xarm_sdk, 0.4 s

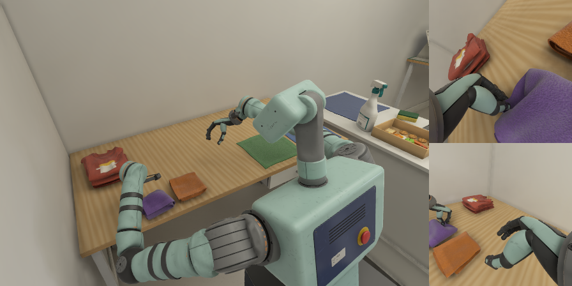R 589 -25 962, -13 55 -82, 97 24 0, 46, tips 13 10 104, 18 68 105, 3 69 105. L 615 318 798, -14 -1 -99, -99 -6 14, 0, tips 13 -30 105, 17 -42 105, 3 -40 106. Base. Camera -162 439 1523, 71 -44 -55, -55 -83 -4
right.set_servo_cartesian([589.1, -25.4, 962.3, 179.8, -34.8, 103.9])
right.set_gripper_position(487)
right.move_thumb(12.5, 9.8, 103.9)
right.move_index(17.7, 68.5, 105.2)
right.move_middle(3.4, 68.6, 104.9)
left.set_servo_cartesian([615.0, 318.5, 797.7, 171.9, -0.1, -86.5])
left.set_gripper_position(0)
left.move_thumb(13.0, -30.1, 104.9)
left.move_index(17.4, -42.4, 105.4)
left.move_middle(3.5, -40.0, 105.9)
base.move(0.0, 0.0, 0.0)

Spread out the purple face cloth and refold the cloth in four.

right.set_servo_cartesian([589.0, -25.3, 962.4, 179.8, -34.8, 103.9])
right.set_gripper_position(490)
right.move_thumb(12.6, 9.5, 103.9)
right.move_index(17.7, 68.7, 105.2)
right.move_middle(3.4, 68.8, 104.9)
left.set_servo_cartesian([615.5, 322.2, 822.0, 174.0, -0.1, -86.1])
left.move_thumb(17.6, -66.2, 84.8)
left.move_index(15.6, -19.7, 92.4)
left.move_middle(4.6, -27.2, 97.8)
